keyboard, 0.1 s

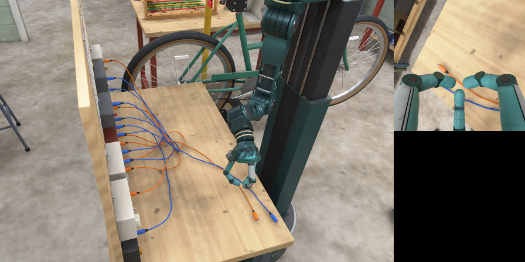R 194 858 698, -2 87 -49, -31 46 83, 16, tips 0 -16 136, 14 8 136, -14 8 137. Base. Camera 938, 3 66 75, 100 -5 0

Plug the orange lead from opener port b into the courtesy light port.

> d14 f9 s5 q1 l3
